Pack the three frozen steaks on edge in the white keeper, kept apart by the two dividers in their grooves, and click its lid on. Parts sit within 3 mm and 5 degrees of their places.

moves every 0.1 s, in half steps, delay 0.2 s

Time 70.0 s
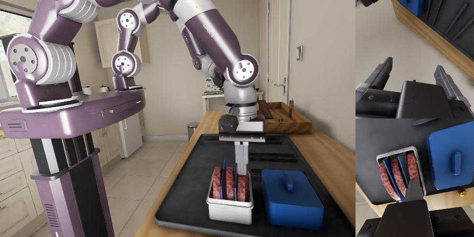C514 R533562358500600500593500464000e487453363 L558522420555550434534559573094e494432460

R487482502500496500500
R475480504500492500500
R465476504500490498500
R463474503500488500500
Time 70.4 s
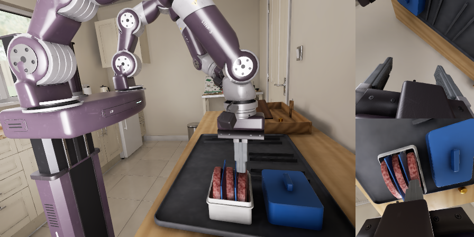C514 R532560357500600500593500463000e486451363 L558522420555550434534559573094e494432460

R475484502
R489494502
R498498500500500500500
R500498500
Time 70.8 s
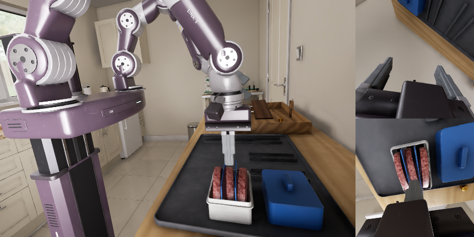C514 R525556358501600500595499470000e481445363 L558522420555550434534559573094e494432460

R500502502
R502518513500494500500
R506532523500490500500
R505528517500492500500
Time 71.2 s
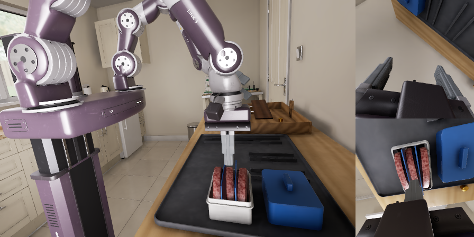C514 R526556358500600500595500470000e482445364 L558522420555550434534559573094e494432460

R501514506
R498508500
R496506499500502498500
R495504495500510498500
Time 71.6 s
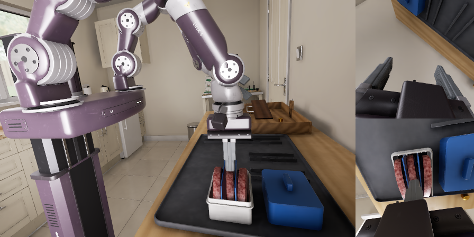C514 R527562362500600500597500475000e484450365 L559522420555550434534559573094e494432460

R494502491500516500500
R493502484501514506500
R493502482503508507500
R494502489500504498500
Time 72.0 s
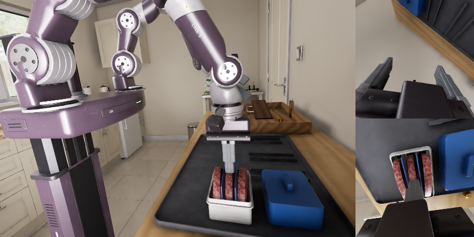C514 R527562361501600500595499469000e484450365 L558522420555550434534559573094e494432460

R495502495494500487500
R494502499494490487500
R496502501499480494500
R498502500502484511500
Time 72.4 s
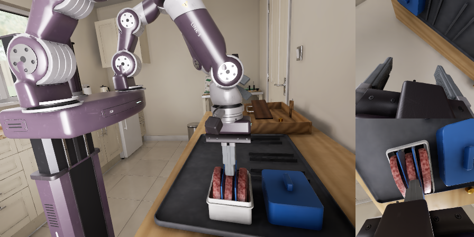C514 R526562358503600499594497466000e484449363 L558522419555550434534559573094e494432460

R498502498506496521500
R498502500505510517500
R496502499501520504500
R494502499496516489500
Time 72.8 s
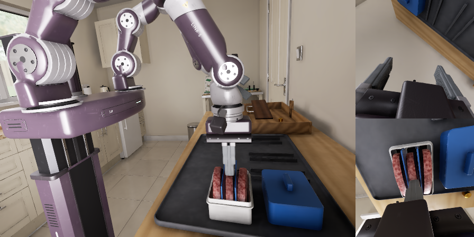C514 R526562358498600501597502474000e485451363 L558522420555550434534559573094e494432460

R494502499492504478500
R494502499495490483500
R496502499499480496500
R498502498502484513500
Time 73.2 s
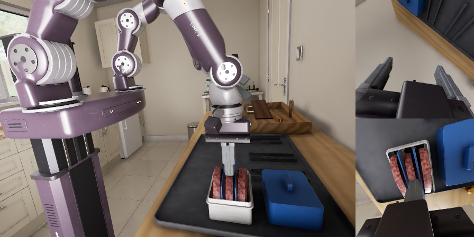C514 R526562358504600499594496466000e483449364 L558522420555550434534559573094e494432460

R498502498506496523500
R498502500505512517500
R496502499501520504500
R494502499496516489500
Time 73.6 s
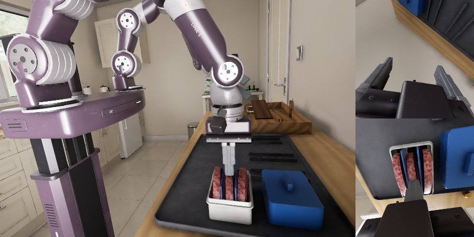C514 R526562358498600501597503475000e485451363 L558522420555550434534559573094e494432460

R494502499492504478500
R494502499495490483500
R496502499499480496500
R498502498502484513500
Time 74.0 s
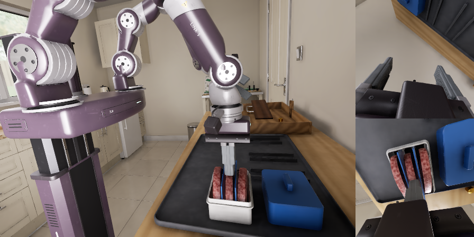C514 R526562358504600499594496466000e483449364 L558522420555550434534559573094e494432460

R498502498506496523500
R498502500505510517500
R496502499501520504500
R494502499496516489500
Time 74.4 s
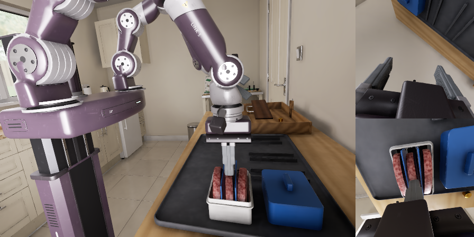C514 R526562358498600501597503474000e485450363 L558522420555550434534559573094e494432460

R494502499492506478500
R497502504495496485500
R499502508498488498500
R502502511500486502500
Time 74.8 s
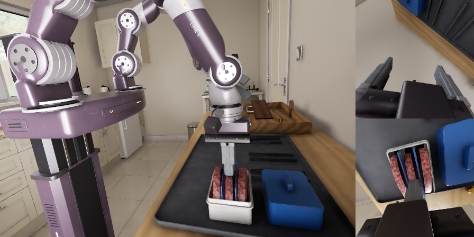C514 R526562358504600499594496465000e483449364 L558522420555550434534559573094e494432460

R504502513502486502500
R500502510502488500500
R497502506500490500500
R496496501
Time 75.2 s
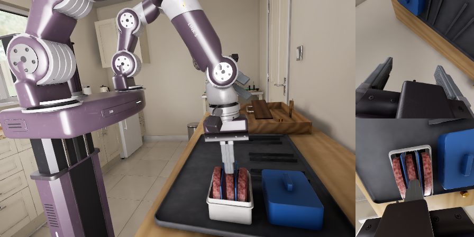C514 R527562361505600499597495474000e483449365 L558522420555550434534559573094e494432460

R498488500
R499482496500504500500
R496478491502508502500
R495474485501512506500
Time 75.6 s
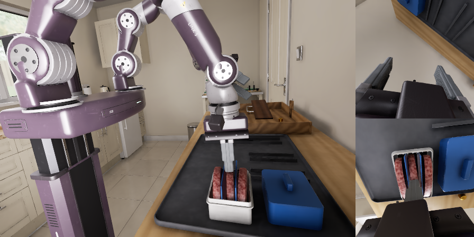C514 R527561361504600499598495478000e483448365 L558522420555550434534559573094e494432460

R495474483501512506500
R496484489501508504500
hold
hold
